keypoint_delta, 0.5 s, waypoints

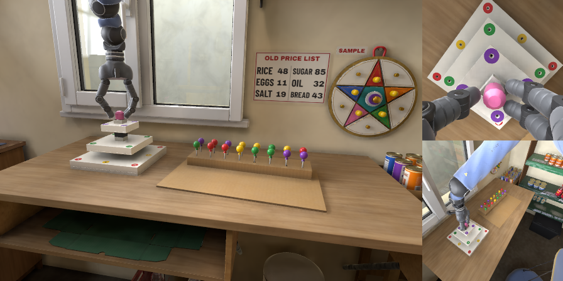R -329 163 954, 0 100 -1, 92 1 40, 30, tips 0 -27 176, 15 26 178, -15 26 178. Base. Camera 1196, 1 26 96, 100 -2 0

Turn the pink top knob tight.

R501500499515499488487499513t500500500i500500500m500499500 B500500500
